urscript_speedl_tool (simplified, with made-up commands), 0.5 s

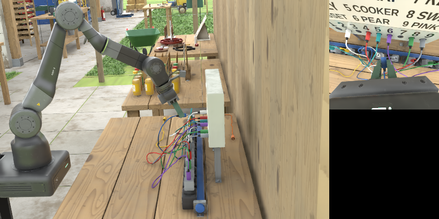R 28 554 1642, 42 90 7, 16 0 -99, 14. Base. Camera 794, -2 31 95, 100 7 0

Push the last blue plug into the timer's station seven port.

speedl(in_tool([0.032, 0.091, 0.088, -0.19, 0.00, 0.37]), a=5)
rq_move(255)
set_base([0.000, 0.000, 0.000])
